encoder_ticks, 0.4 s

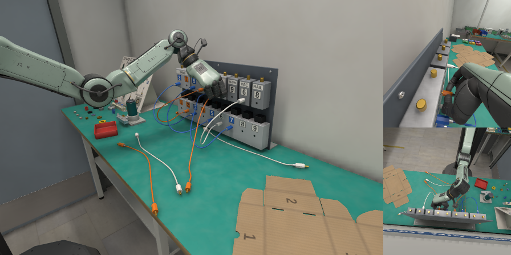R joints -18 50 68 -32 -95 94, 840 141 930, 40 22 -89, 26 -96 -12, 0, tips 19 42 128, 24 69 131, 8 54 76, -14 51 68. Torso joints 528. Base. Camera 547 -689 1194, 19 89 -41, 97 -23 -5
1839,2619,2822,1681,967,3113,0,19,42,128,24,69,131,8,54,76,-14,51,68,528,0,0,2048

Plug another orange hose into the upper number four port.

1837,2637,2783,1683,986,3123,0,24,61,118,29,50,119,8,53,77,-14,51,68,528,0,0,2048
